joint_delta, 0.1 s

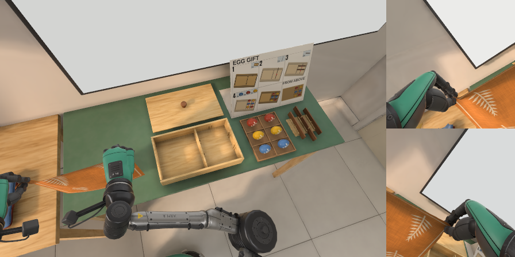R joints 78 43 -60 121 22 -87 66, 570 -112 335, 50 -3 -86, 86 -6 50, 0, tips 15 36 125, 25 48 125, 8 50 127, -10 43 56, -22 42 51. L joints 84 53 -66 122 28 -79 68, 577 158 336, 51 3 -86, -86 -6 -51, 0, tips 13 -38 125, 24 -48 125, 7 -50 127, -10 -43 56, -22 -42 51. Torso joints 254. Base. Camera 314 -253 909, 43 -15 -89, -31 -95 1

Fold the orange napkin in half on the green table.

R497507503504502504501500t501516494i497493497m497491495r500500500l501499500 L502494499500498494500500t503484495i497507498m499509495r500500500l501501501 B498484519
